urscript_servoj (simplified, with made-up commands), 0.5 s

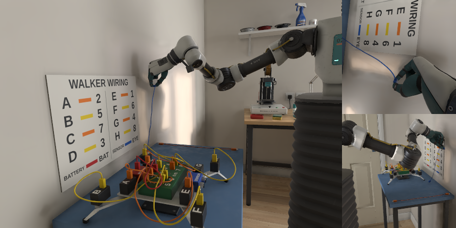R joints 17 63 99 11 -90 6, 407 -665 312, -30 -65 -69, 91 -41 0, 2, tips 15 35 124, 16 58 126, 6 45 64, -10 43 57, -22 41 52. Torso joints 369. Base. Camera 1060 6 324, -74 -65 -16, -66 75 -4
servoj([0.3013, 1.0989, 1.7268, 0.1970, -1.5768, 0.1107])
rq_move(251)
set_thumb([0.015, 0.035, 0.124])
set_index([0.016, 0.058, 0.126])
set_middle([0.006, 0.045, 0.064])
set_ring([-0.010, 0.043, 0.057])
set_little([-0.022, 0.041, 0.052])
set_torso([0.369])
set_base([0.000, 0.000, 0.0000])

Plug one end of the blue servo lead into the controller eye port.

servoj([0.5018, 0.8565, 1.6647, 0.0027, -1.6051, -0.1084])
rq_move(255)
set_thumb([0.017, 0.044, 0.122])
set_index([0.017, 0.050, 0.123])
set_ring([-0.010, 0.043, 0.056])
set_little([-0.021, 0.041, 0.052])
set_base([0.000, -0.005, -0.0472])
